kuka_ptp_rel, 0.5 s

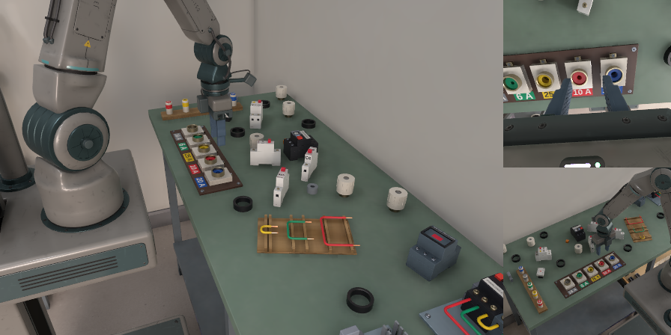R joints -31 18 -2 130 1 32 27, 387 180 900, 0 0 -100, 0 -100 0, 42. Torso joints 502. Base. Camera 136 -729 1378, 30 80 -52, 94 -35 0

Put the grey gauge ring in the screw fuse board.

PTP_REL {A1 13.59, A2 4.93, A3 -1.83, A4 -9.94, A5 1.33, A6 5.08, A7 -16.18}
